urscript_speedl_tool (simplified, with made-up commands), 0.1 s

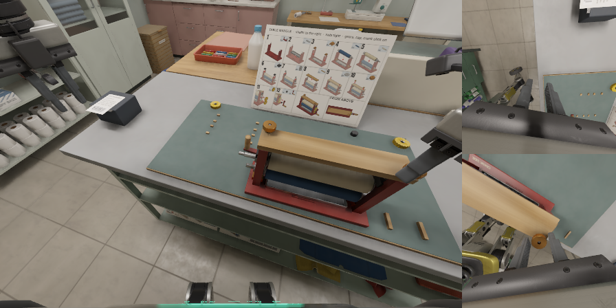R 308 228 158, 0 100 0, 90 0 43, 37. L -331 191 302, 0 100 0, 57 0 82, 26. Base. Head 0 50. Camera 1310, 0 77 64, 100 0 0

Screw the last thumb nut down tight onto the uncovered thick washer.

right: speedl(in_tool([0.000, 0.000, 0.000, 0.00, 0.00, 1.72]), a=5)
right: rq_move(202)
left: speedl(in_tool([0.000, 0.000, 0.000, 0.00, 0.00, 0.00]), a=5)
left: rq_move(194)
set_base([0.000, 0.000, 0.00])
set_head([0.00, 0.00])
